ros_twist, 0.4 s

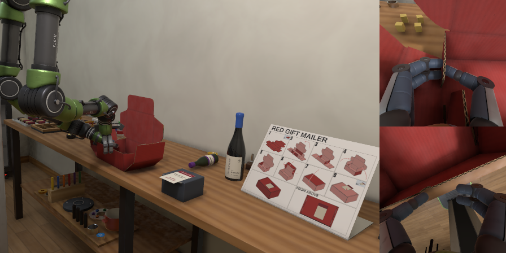R 365 -17 70, 9 0 -100, -32 -95 -3, 48, tips 0 -34 130, 12 31 131, -12 31 131. L 505 133 43, 87 -4 -49, -5 -100 1, 0, tips 0 8 129, 12 -7 131, -12 -7 129. Base. Camera -256 -1222 463, 67 72 -19, 74 -67 7

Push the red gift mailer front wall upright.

right_twist: {linear: {x: 0.000, y: -0.004, z: 0.000}, angular: {x: 0.00, y: 0.00, z: 0.00}}
right_gripper: {position: 0.047}
right_thumb: {thumb_x: 0.000, thumb_y: 0.002, thumb_z: 0.000}
right_index: {index_x: 0.000, index_y: 0.000, index_z: 0.000}
right_middle: {middle_x: 0.000, middle_y: 0.000, middle_z: 0.000}
left_twist: {linear: {x: 0.000, y: 0.000, z: 0.000}, angular: {x: 0.00, y: 0.00, z: 0.00}}
left_gripper: {position: 0.000}
left_thumb: {thumb_x: 0.000, thumb_y: 0.000, thumb_z: 0.000}
left_index: {index_x: 0.000, index_y: 0.003, index_z: -0.003}
left_middle: {middle_x: 0.000, middle_y: 0.000, middle_z: 0.000}
cmd_vel: {linear: {x: 0.000, y: 0.000}, angular: {z: 0.000}}
